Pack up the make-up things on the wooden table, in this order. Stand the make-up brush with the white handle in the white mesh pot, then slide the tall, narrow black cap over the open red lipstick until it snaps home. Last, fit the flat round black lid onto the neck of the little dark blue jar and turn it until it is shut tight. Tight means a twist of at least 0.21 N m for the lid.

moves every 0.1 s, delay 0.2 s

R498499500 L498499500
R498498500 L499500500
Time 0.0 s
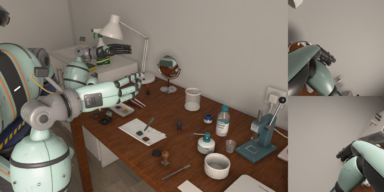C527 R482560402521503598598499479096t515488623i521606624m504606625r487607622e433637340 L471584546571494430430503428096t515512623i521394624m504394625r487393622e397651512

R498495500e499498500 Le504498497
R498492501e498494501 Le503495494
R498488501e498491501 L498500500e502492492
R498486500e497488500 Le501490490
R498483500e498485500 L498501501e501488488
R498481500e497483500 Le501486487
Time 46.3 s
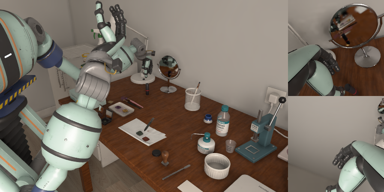C527 R481519420487407534543525586050t515514624i524580625m506579625r490540566e430616346 L504630580500600500469500405036t515479625i523428625m506428625r490460566e426612522

R547529504520488540500e499503512
R548539507519489541500e499503513
R548551510517491543500
R545562514515492544500
R539572517513493544500e500502511
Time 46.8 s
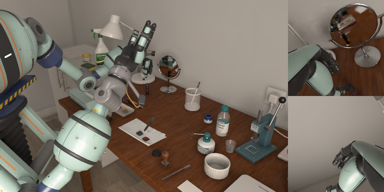C527 R509535421552414501509506599050t515514624i524580625m506579625r490540566e429618349 L504630580500600500469500405036t515479625i523428625m506428625r490460566e426612522

R531580520511494545500
R521587522509495545500
R511590523507496545500e503499506
R501589522506496544500e504498507
R495578521506497542500e511493505
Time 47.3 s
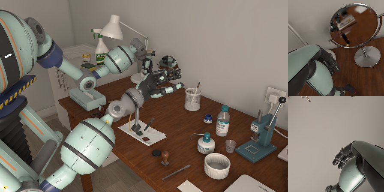C527 R528581431598481497501486599050t515514624i524580625m506579625r490540566e427620353 L504630580500600500469500405036t515479625i523428625m506428625r490460566e426612522

R495560518507499540500e520486504
R497541515508501538500e528481504
R497527513509502537500e532477505
R494519511508504535500e532475505
R492513509506505532500e530474505
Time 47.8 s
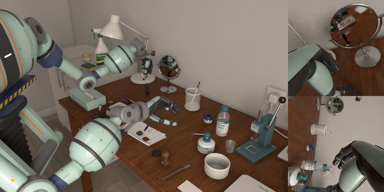C527 R527618441585553502513476596050t515514624i524580625m506579625r490540566e431617356 L504630580500600500469500405036t515479625i523428625m506428625r490460566e426612522

R489510507504505529500e527475506
R487507506503505527500e524476506
R487504504502505525500e522478507
R487502503501505523500e519479507
R487500502500505521500e517480507
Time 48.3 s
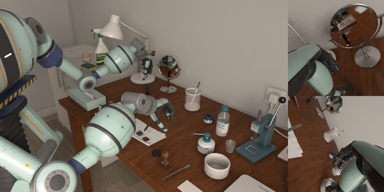C527 R521626446544590504535479592050t515514624i524580625m506579625r490540566e443606358 L504630580500600500469500405036t515479625i523428625m506428625r490460566e426612522

R488497501499505518500e514482507
R488498500499504515500e512485507
R490497500499503512500e510487506
R491497499499503510500e508488506
R493497499499503508500e506490506
